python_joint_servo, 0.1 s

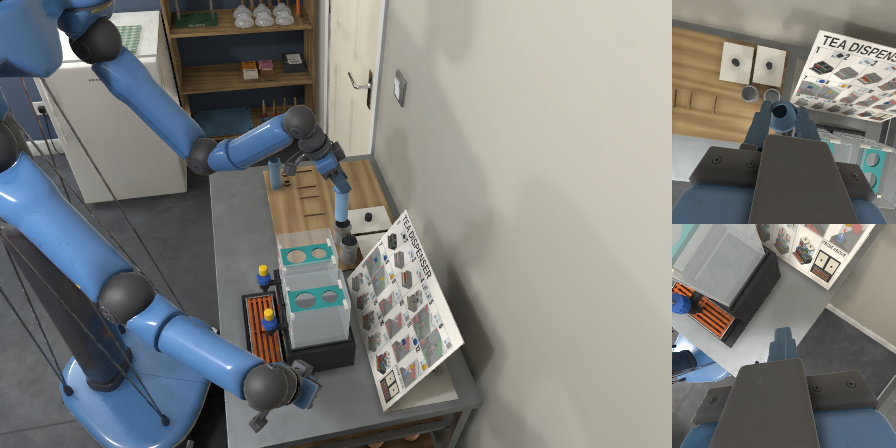R joints 23 44 48 35 -91 -87, 684 -332 200, 24 52 -82, 91 -42 0, 0. L joints -11 35 93 -15 -103 24, 684 158 344, 45 17 -87, 35 -94 0, 35. Torso joints 780. Base. Camera 785 -861 1194, -8 71 -70, 99 14 3
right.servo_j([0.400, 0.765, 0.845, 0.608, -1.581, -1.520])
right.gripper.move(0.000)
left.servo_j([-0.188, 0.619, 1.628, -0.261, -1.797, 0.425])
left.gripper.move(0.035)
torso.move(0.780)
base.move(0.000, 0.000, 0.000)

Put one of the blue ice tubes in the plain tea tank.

right.servo_j([0.400, 0.764, 0.847, 0.609, -1.582, -1.520])
left.servo_j([-0.265, 0.700, 1.570, -0.293, -1.824, 0.474])
left.gripper.move(0.030)
